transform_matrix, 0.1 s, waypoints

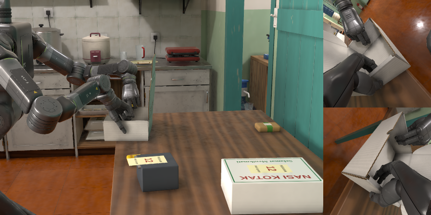R 465 -101 41, 43 -30 -85, 24 95 -21, 28, tips 15 26 124, 23 71 125, 6 67 124, -10 41 61, -22 40 55. L 487 116 48, 18 -3 -98, 11 99 -1, 7, tips 15 -36 124, 23 -59 124, 6 -57 125, -10 -43 55, -22 -42 51. Base. Camera 505 -1778 543, 6 97 -24, 100 -7 -1
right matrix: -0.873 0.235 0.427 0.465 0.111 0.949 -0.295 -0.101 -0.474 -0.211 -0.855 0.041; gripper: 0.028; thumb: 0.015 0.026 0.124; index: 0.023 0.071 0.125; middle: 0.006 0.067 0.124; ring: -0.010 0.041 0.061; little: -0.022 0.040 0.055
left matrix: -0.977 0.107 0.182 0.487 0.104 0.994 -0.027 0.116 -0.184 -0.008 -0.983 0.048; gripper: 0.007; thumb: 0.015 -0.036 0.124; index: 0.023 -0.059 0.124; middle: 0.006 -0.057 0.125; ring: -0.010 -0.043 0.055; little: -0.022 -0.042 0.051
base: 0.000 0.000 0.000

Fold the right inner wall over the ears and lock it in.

right matrix: -0.877 0.239 0.416 0.464 0.112 0.945 -0.307 -0.100 -0.467 -0.223 -0.856 0.039; gripper: 0.009; thumb: 0.018 0.046 0.118; index: 0.023 0.066 0.124; middle: 0.006 0.058 0.121; ring: -0.010 0.042 0.061; little: -0.021 0.040 0.055
left matrix: -0.979 0.106 0.173 0.487 0.103 0.994 -0.024 0.118 -0.175 -0.006 -0.985 0.041; gripper: 0.000; thumb: 0.013 -0.043 0.122; middle: 0.006 -0.053 0.123; ring: -0.011 -0.043 0.056; little: -0.022 -0.042 0.050
